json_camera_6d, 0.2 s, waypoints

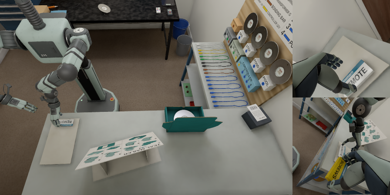R -763 63 989, 3 42 91, 96 24 -14, 65, tips 12 4 105, 18 81 106, 3 82 105, -10 82 102. L -576 149 1000, 0 51 86, -3 -86 51, 65, tips 13 -1 104, 18 -78 105, 3 -78 105, -10 -79 102. Base. Camera 1874, 0 -50 -86
{"right": {"position": [-0.763, 0.063, 0.989], "rotation": [0.280, -0.877, 0.391, 0.959, 0.242, -0.145], "gripper": 0.065, "thumb": [0.012, 0.004, 0.105], "index": [0.018, 0.081, 0.106], "middle": [0.003, 0.082, 0.105], "ring": [-0.010, 0.082, 0.102]}, "left": {"position": [-0.576, 0.149, 1.000], "rotation": [-1.000, 0.024, -0.013, -0.028, -0.859, 0.511], "gripper": 0.065, "thumb": [0.013, -0.001, 0.104], "index": [0.018, -0.078, 0.105], "middle": [0.003, -0.078, 0.105], "ring": [-0.010, -0.079, 0.102]}, "base": [0.000, 0.000, 0.000]}

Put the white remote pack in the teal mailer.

{"right": {"position": [-0.763, 0.063, 0.989], "rotation": [0.280, -0.877, 0.391, 0.959, 0.242, -0.145], "gripper": 0.051, "thumb": [0.013, 0.026, 0.103], "index": [0.017, 0.069, 0.108], "middle": [0.004, 0.078, 0.105], "ring": [-0.010, 0.076, 0.103]}, "left": {"position": [-0.575, 0.160, 1.018], "rotation": [-1.000, 0.024, -0.013, -0.028, -0.859, 0.511], "gripper": 0.065, "thumb": [0.013, 0.000, 0.104], "index": [0.017, -0.078, 0.105], "middle": [0.004, -0.078, 0.105], "ring": [-0.010, -0.079, 0.102]}, "base": [0.000, 0.000, 0.000]}
